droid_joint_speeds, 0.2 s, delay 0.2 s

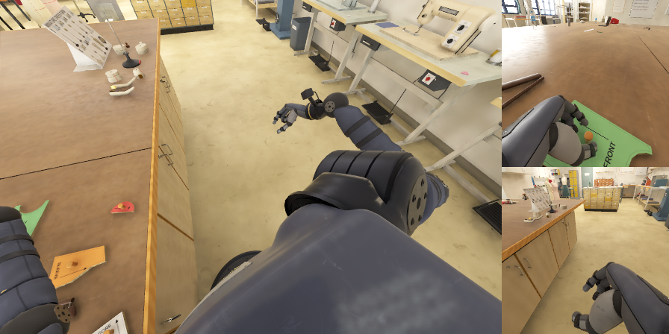R joints -39 48 48 114 78 -54 30, 403 -486 134, 31 52 -79, 86 -51 0, 23, tips 15 20 124, 15 73 126, 6 43 74, -10 40 66, -21 39 60. L joints 45 11 -4 50 -33 -67 116, 736 440 39, 61 10 -78, 15 -99 0, 17, tips 15 -25 125, 15 -70 125, 6 -44 74, -10 -40 66, -22 -39 60. Torso joints 674. Base. Camera 102 -50 594, 41 -39 -82, -69 -72 0

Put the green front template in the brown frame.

[0.00, 0.00, 0.00, 0.00, 0.00, 0.00, 0.00, 0.76, 0.000, 0.000, 0.000, 0.000, 0.000, 0.000, 0.000, 0.000, 0.000, 0.000, 0.000, 0.000, 0.000, 0.000, 0.000, 0.02, 0.00, -0.01, -0.09, -0.02, 0.06, 0.05, 0.93, 0.000, -0.012, 0.000, 0.000, 0.014, 0.000, 0.000, 0.000, 0.000, 0.000, 0.000, 0.000, 0.000, 0.000, 0.000, 0.000, 0.000, 0.000, 0.00]
